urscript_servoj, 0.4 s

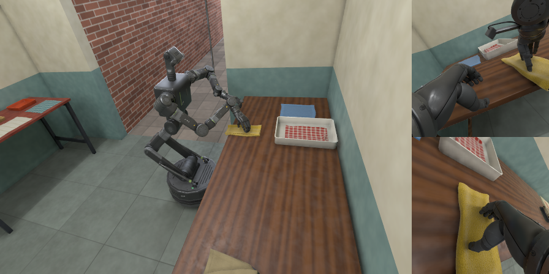R joints 46 -8 -43 83 -14 -107 63, 533 2 20, -2 -5 -100, 88 -47 1, 80, tips 15 -1 124, 21 94 125, 4 94 125, -13 95 122, -27 94 107. L joints 48 76 -74 135 -5 -42 102, 432 213 68, 40 -34 -85, -91 0 -42, 47, tips 15 -16 124, 21 -78 125, 4 -78 125, -12 -79 122, -27 -80 109. Torso joints 251. Base. Camera 829 -1388 986, -33 74 -58, 94 31 -13
servoj([0.7950, -0.1385, -0.7571, 1.4454, -0.2464, -1.8689, 1.1013]) # right
rq_move(41) # right
set_thumb([0.015, -0.001, 0.124]) # right
set_index([0.021, 0.094, 0.125]) # right
set_middle([0.004, 0.094, 0.125]) # right
set_ring([-0.013, 0.095, 0.122]) # right
set_little([-0.027, 0.094, 0.107]) # right
servoj([0.8355, 1.3348, -1.2923, 2.3595, -0.0934, -0.7382, 1.7741]) # left
rq_move(130) # left
set_thumb([0.015, -0.016, 0.124]) # left
set_index([0.021, -0.078, 0.125]) # left
set_middle([0.004, -0.078, 0.125]) # left
set_ring([-0.012, -0.079, 0.122]) # left
set_little([-0.027, -0.080, 0.109]) # left
set_torso([0.251])
set_base([0.000, 0.000, 0.0000])

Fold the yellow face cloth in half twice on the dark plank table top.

servoj([0.8075, -0.1111, -0.8001, 1.4572, -0.1959, -1.8834, 1.1433]) # right
set_thumb([0.016, -0.001, 0.125]) # right
set_index([0.021, 0.093, 0.125]) # right
set_middle([0.004, 0.095, 0.125]) # right
set_ring([-0.013, 0.094, 0.122]) # right
set_little([-0.028, 0.095, 0.107]) # right
servoj([0.8343, 1.3341, -1.2927, 2.3580, -0.0948, -0.7376, 1.7748]) # left
rq_move(131) # left
set_thumb([0.016, -0.015, 0.124]) # left
set_middle([0.004, -0.079, 0.125]) # left
set_ring([-0.013, -0.079, 0.122]) # left
set_little([-0.027, -0.081, 0.110]) # left
